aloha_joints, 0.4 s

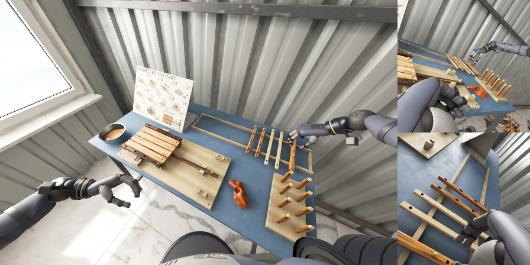R joints 101 84 -120 77 134 -57 -76, 466 -521 79, 0 1 -100, 63 78 0, 28, tips 15 25 125, 24 68 125, 7 68 125, -10 40 66, -22 39 59. L joints -10 68 -16 111 145 -64 -31, 296 195 114, -59 -73 -33, -73 66 -16, 20, tips 15 -29 124, 21 -64 126, 4 -64 125, -12 -65 122, -28 -67 110. Torso joints 668. Base. Camera 130 -10 580, 68 -8 -73, -11 -99 0
[-0.172, 1.182, -0.284, 1.944, 2.535, -1.111, -0.539, 0.21, 0.015, -0.029, 0.124, 0.021, -0.064, 0.126, 0.004, -0.064, 0.125, -0.012, -0.065, 0.122, -0.028, -0.067, 0.110, 1.761, 1.467, -2.088, 1.346, 2.334, -1.001, -1.330, 0.29, 0.015, 0.025, 0.125, 0.024, 0.068, 0.125, 0.007, 0.068, 0.125, -0.010, 0.040, 0.066, -0.022, 0.039, 0.059, 0.668, 0.000, 0.000, 0.000]

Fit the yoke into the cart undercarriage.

[-0.170, 1.181, -0.285, 1.943, 2.534, -1.112, -0.538, 0.21, 0.015, -0.029, 0.125, 0.021, -0.064, 0.126, 0.004, -0.064, 0.126, -0.012, -0.065, 0.122, -0.028, -0.067, 0.110, 1.713, 1.444, -2.093, 1.285, 2.395, -1.018, -1.441, 0.29, 0.015, 0.026, 0.125, 0.024, 0.068, 0.125, 0.007, 0.068, 0.125, -0.010, 0.040, 0.066, -0.021, 0.039, 0.059, 0.668, 0.000, 0.000, 0.000]
